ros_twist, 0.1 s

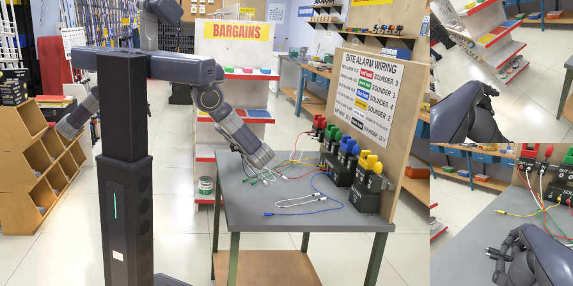R 534 -167 41, 40 30 -87, 60 -80 0, 0, tips 18 35 106, 20 56 107, 7 44 67, -10 41 59, -22 40 54. L 375 288 181, 4 -26 -97, -98 -17 0, 72, tips 15 12 123, 15 -106 124, 6 -44 74, -10 -40 66, -21 -39 59. Base. Camera -1003 -763 661, 85 40 -33, 44 -90 5

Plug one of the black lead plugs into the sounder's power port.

right_twist: {linear: {x: -0.025, y: -0.187, z: 0.074}, angular: {x: 0.06, y: 0.07, z: -0.54}}
right_gripper: {position: 0.001}
right_thumb: {thumb_x: 0.000, thumb_y: 0.000, thumb_z: 0.000}
right_index: {index_x: 0.000, index_y: 0.000, index_z: 0.000}
right_middle: {middle_x: 0.000, middle_y: 0.006, middle_z: -0.017}
right_ring: {ring_x: 0.000, ring_y: 0.015, ring_z: -0.017}
right_little: {little_x: -0.001, little_y: 0.000, little_z: -0.010}
left_twist: {linear: {x: 0.000, y: 0.000, z: 0.000}, angular: {x: 0.00, y: 0.00, z: 0.00}}
left_gripper: {position: 0.072}
left_thumb: {thumb_x: 0.000, thumb_y: 0.000, thumb_z: 0.000}
left_index: {index_x: 0.000, index_y: 0.000, index_z: 0.000}
left_middle: {middle_x: 0.000, middle_y: 0.000, middle_z: 0.000}
left_ring: {ring_x: 0.000, ring_y: 0.000, ring_z: 0.000}
left_little: {little_x: 0.000, little_y: 0.000, little_z: 0.000}
cmd_vel: {linear: {x: 0.000, y: 0.000}, angular: {z: 0.00}}
